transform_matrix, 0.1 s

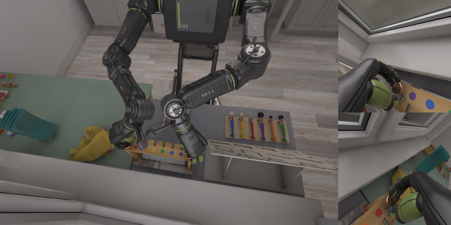R 634 -192 218, 0 0 -100, 42 -91 0, 22, tips 15 28 125, 24 65 126, 6 64 125, -10 43 56, -22 41 51. L 631 58 215, 1 0 -100, -66 -75 -1, 22, tips 15 -28 125, 24 -65 126, 6 -65 126, -10 -40 66, -21 -39 59. Base. Camera 819 71 871, -46 -17 -87, -20 98 -8
right matrix: 0.909 0.417 0.000 0.634 0.417 -0.909 -0.002 -0.192 0.000 0.002 -1.000 0.218; gripper: 0.022; thumb: 0.015 0.028 0.125; index: 0.024 0.065 0.126; middle: 0.006 0.064 0.125; ring: -0.010 0.043 0.056; little: -0.022 0.041 0.051
left matrix: 0.755 -0.656 0.007 0.631 -0.656 -0.754 0.004 0.058 0.003 -0.008 -1.000 0.215; gripper: 0.022; thumb: 0.015 -0.028 0.125; index: 0.024 -0.065 0.126; middle: 0.006 -0.065 0.126; ring: -0.010 -0.040 0.066; little: -0.021 -0.039 0.059
base: 0.000 0.000 0.000

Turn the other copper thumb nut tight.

right matrix: 0.803 0.597 0.000 0.634 0.597 -0.803 -0.001 -0.193 -0.001 0.001 -1.000 0.218; gripper: 0.031; thumb: 0.015 0.023 0.125; index: 0.024 0.072 0.126; middle: 0.006 0.070 0.125; little: -0.021 0.041 0.052
left matrix: 0.707 -0.707 0.006 0.632 -0.707 -0.707 0.004 0.058 0.001 -0.007 -1.000 0.215; gripper: 0.007; thumb: 0.016 -0.033 0.123; index: 0.023 -0.061 0.124; middle: 0.006 -0.062 0.124; ring: -0.010 -0.040 0.065; little: -0.021 -0.039 0.060
